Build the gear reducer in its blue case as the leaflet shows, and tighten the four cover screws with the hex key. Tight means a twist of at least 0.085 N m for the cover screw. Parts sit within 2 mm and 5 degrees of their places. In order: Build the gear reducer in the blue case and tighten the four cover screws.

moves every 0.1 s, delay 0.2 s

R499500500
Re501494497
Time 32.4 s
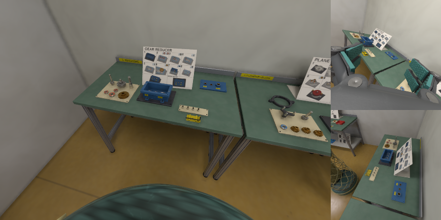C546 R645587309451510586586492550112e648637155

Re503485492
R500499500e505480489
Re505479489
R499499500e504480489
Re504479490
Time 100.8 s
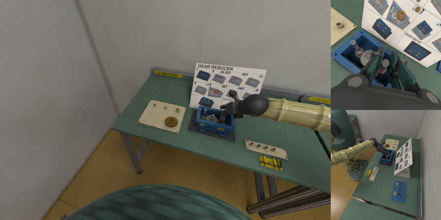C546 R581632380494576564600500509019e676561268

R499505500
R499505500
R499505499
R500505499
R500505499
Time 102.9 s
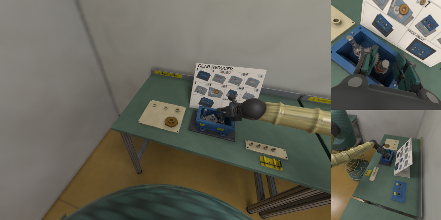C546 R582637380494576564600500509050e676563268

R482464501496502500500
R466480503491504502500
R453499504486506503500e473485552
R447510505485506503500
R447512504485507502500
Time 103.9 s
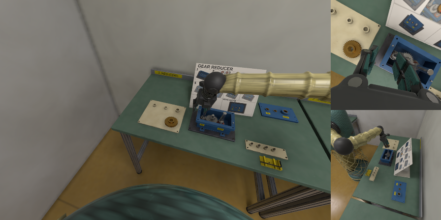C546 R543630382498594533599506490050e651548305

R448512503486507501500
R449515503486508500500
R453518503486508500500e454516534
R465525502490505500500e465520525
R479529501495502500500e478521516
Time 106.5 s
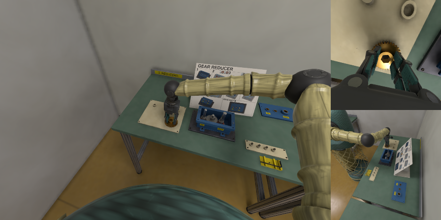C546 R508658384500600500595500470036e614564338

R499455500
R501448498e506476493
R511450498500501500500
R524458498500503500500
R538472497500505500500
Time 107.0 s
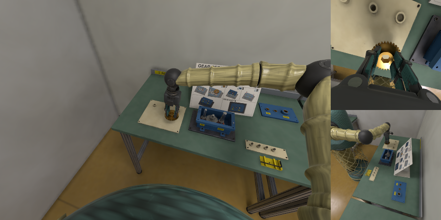C546 R509639384500600501595500470036e616555335

R547484495500505500500
R550491495499506500500
R550492495499506500500e537501472
R550492495500506500500
R550493495500506500500
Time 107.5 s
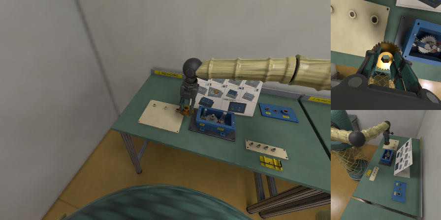C546 R531629382499600500592501461036e632548323

R550492495500506500500
R550492495500505499500
R550492495500505499500e529502468
R549492495499506500500
R550494495499507500500
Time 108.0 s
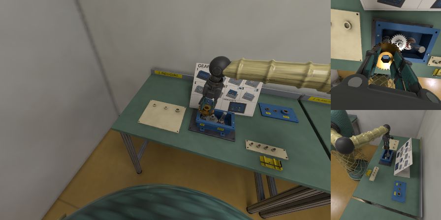C546 R558626380500600501588501452036e650548306

R547495495500506499500
R534500496500504499500
R519504498
R507504500
hold
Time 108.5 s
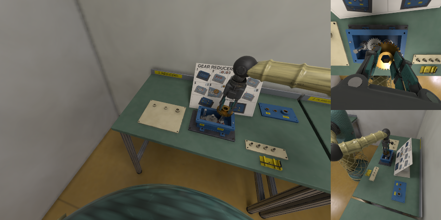C546 R581625378499600500583501444036e662550291

hold
R499497499
hold
hold
R499500500500497500500
R499503501500494500500
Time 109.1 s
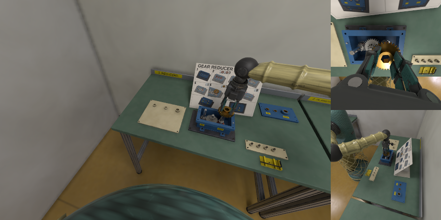C546 R582627378500600500583500444036e663550289

R499506501e501507501
R499509500
R500515499
R499519500
R499521500
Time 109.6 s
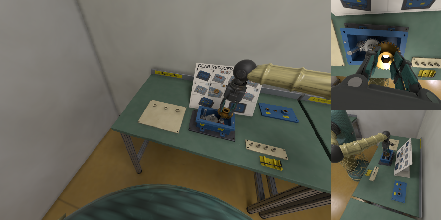C546 R582630378500600500586500448036e663553290

R499518500
R499512499
R499507499
R499504499
R499504499500499500500
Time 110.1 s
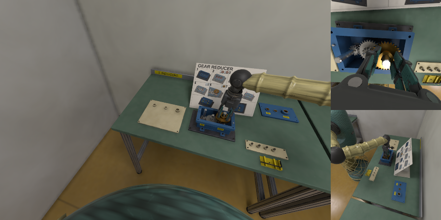C546 R582641378500600500586500448036e663556292

R499505499
R499508499
R499511500
R499512500
hold
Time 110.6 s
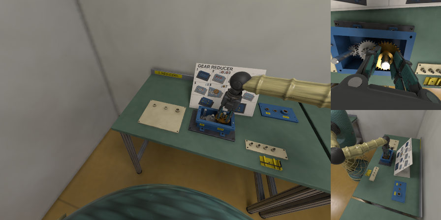C546 R582642378499600501586502449036e663557292

R499512500
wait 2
R499508500
R499503500
R499497500
R499491499e499498501
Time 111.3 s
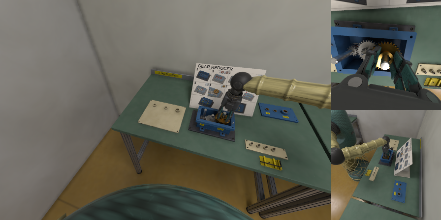C546 R582643379498600501586503449036e664558291

R499491499
hold
hold
hold
R500497500500501500500
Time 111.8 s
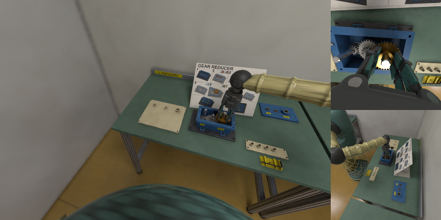C546 R582640378500600500586500449036e663557291

R499496500500504500500
R499497500500506500500
R499500500500504500500
R499502500
R499503500
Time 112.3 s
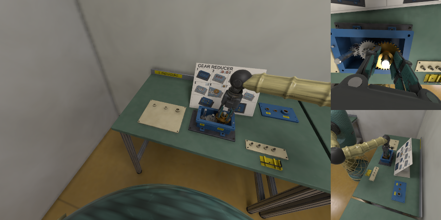C546 R582640378500600500583500445036e663557291

R499503500
R499506500
R499507500
R499504500
R499503499
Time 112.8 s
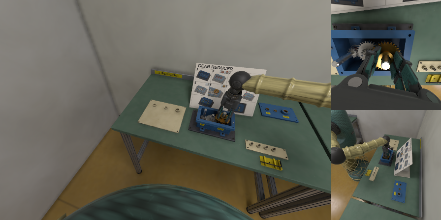C546 R582643378500600500583500444036e663558292

R499504499
R499505500
R500504500
R499501500500500501500
hold
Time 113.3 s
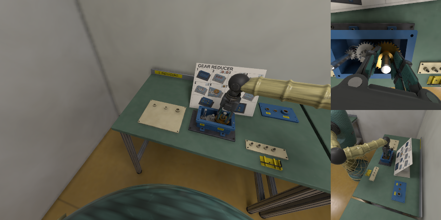C546 R582645378500600500583500444036e663558293

hold
R500498500500500500500
hold
hold
hold
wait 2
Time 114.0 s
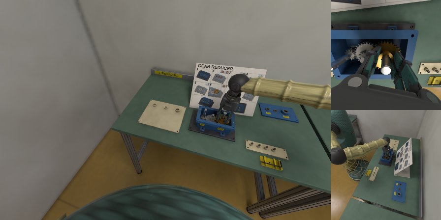C546 R582645378500600500583500444036e663559293

hold
hold
R499500500500500500516
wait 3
R500499499
R500489499
R499476500
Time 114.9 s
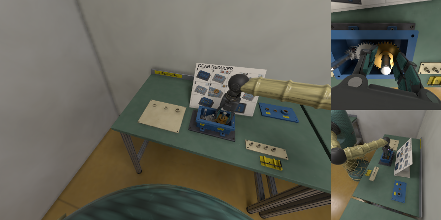C546 R582645378500600500583500444052e663559293

R499462500
R501455499
R515463503500499500500e505489488
R533480508500497500500
R546498511499497501500
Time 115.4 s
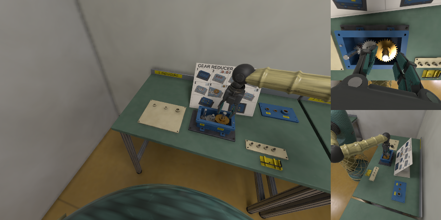C546 R582631378500600500583500444052e663552290

R549508511499496500500
R549511511500496500500
R548511512500496500500
R549511511500497499500e508512489
R549512511501497499500
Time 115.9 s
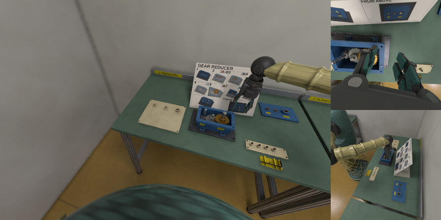C546 R605628384499600500586501449052e668553282

R549511511501496499500
R548510511500496499500
R547510512500496499500
R548511512501496499500
R549511511501496499500
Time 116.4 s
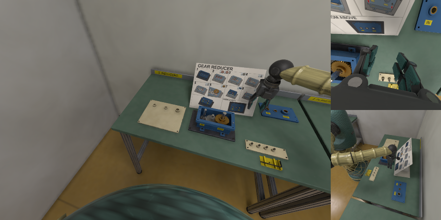C546 R631635390499600500589501455052e671559277

R549511511500497499500e500510502
R547511512500497499500
R547511512501496499500
R548510511501496499500
R548510511500496499500
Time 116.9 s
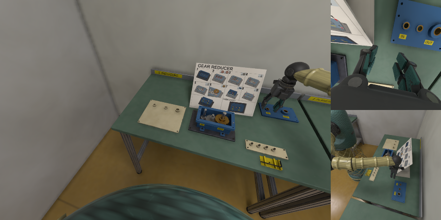C546 R658641397499600499592501461052e671563278

R548511512500496499500
R548511512501497499500
R547511512501497499500
R545513511501496499500
R533515509
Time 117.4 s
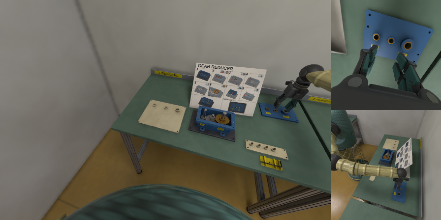C546 R685647403499600500595501468052e668567285

R518515505
R506509502
hold
R499498501500499499500
hold
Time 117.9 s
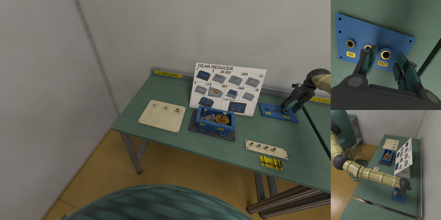C546 R700654406499600500596501471052e663574293

hold
hold
hold
R498499500
R498499500
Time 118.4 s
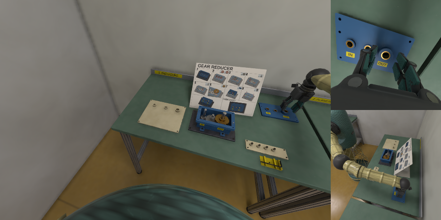C546 R700654407500600500596500472052e663574293

hold
hold
R499505500500500500508
R499512500
R499517500
R500516500
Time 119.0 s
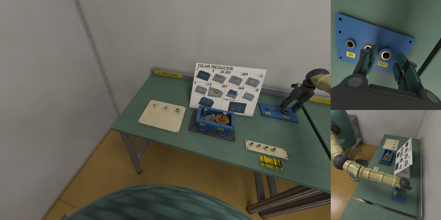C546 R700655407500600500596500472057e663574294

R499509499
R499502499
hold
hold
R499499500500500499460
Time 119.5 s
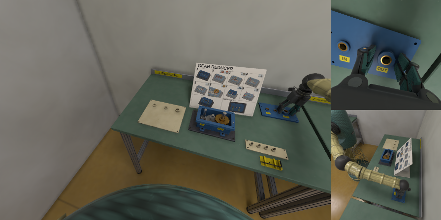C546 R700661407500600500596500472060e663577294

R499499500500500499460
R499499500500500500460
R499499500500500500490
R499499500500500500490
R499499500500500500490
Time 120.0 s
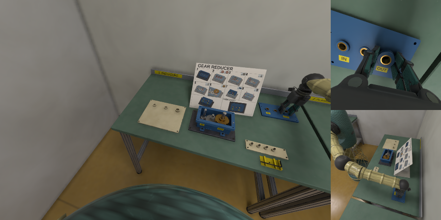C546 R700661407501600500596500472042e663577294

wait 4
R499484500
R499468500
R499451500
R497440499
R497438500e502478494
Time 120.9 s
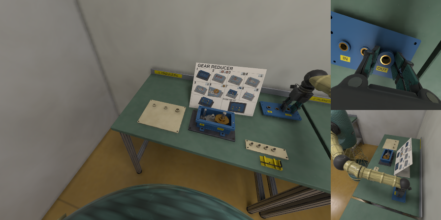C546 R699654406501600499596498472042e663574293

R498440500
R499442500
R500441500501501502500
R499441499
R496442498
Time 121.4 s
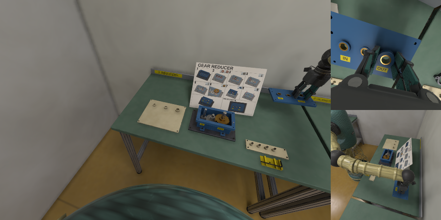C546 R699624406501600500596499472042e664561291

R485449494
R474459487
R463478479
R456495475
R452505475
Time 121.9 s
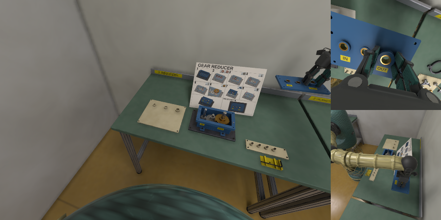C546 R693600402501600500596499471042e665550286

R451506477
R449506478e512508476
R448506479e509506483
R448507481500500503500
R448507484
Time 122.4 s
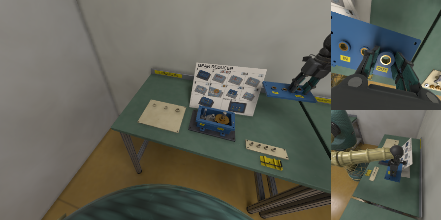C546 R667604390501600501596499471042e673550269

R448507485
R447507486500501502500
R447507487
R446507488e499502504
R446508489e498503507
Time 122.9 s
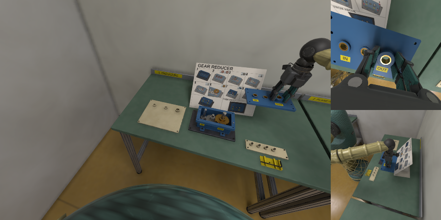C546 R641610381500600500595500470042e675551265

R446509490e497501509
R446509492500500502500e495500513
R446509494
R446509497500500502500
R445509501
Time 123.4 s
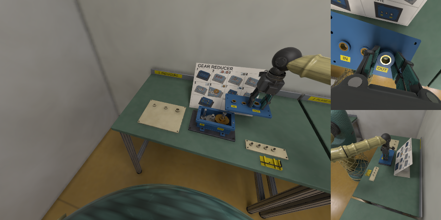C546 R613617376499600500595501470042e673551270

R447510505501500502500
R449511507e485503530
R462510506e488506524
R476509504500500502500e492505515
R489504502e497504506
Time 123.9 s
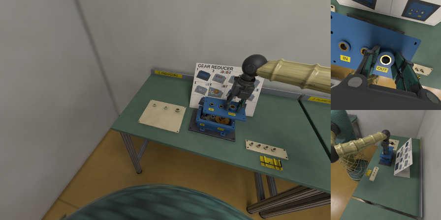C546 R586624377499600501595501470042e666550285

Re500500500
hold
R499496499501500502500
hold
hold
